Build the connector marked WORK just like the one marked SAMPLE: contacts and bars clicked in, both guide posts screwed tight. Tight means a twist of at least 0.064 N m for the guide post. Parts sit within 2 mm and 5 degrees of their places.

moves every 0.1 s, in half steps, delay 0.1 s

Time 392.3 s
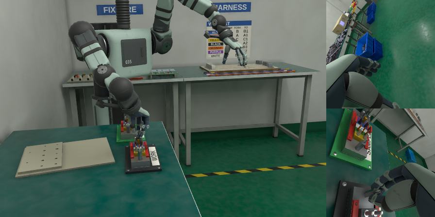C516 R479586484500600499556501583005t512531604i520549605m505547605r491534551e434504513 L581542588499600501434499575081t513510603i518411604m503411605r489410602e510456619

R500498504498620500500t503517494i498493498r500501498
R500498506498620500500m500495498r500501498e417464514
R502498506498618500500i498493497r500501498
R502498504500610500500r500501498
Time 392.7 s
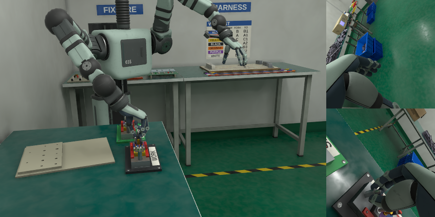C516 R479586484500600499600500509004t511531604i520549605m505547605r491535549e415494515 L581542588499600501434499575081t513510603i518411604m503411605r489410602e511457618

R502498504500570500500
R502498504498528500500t504512496i499495498m500496498
R504496504t501504499i500498499m500499499r500500501
R504492504500490500500t500499500i500500501m500501500
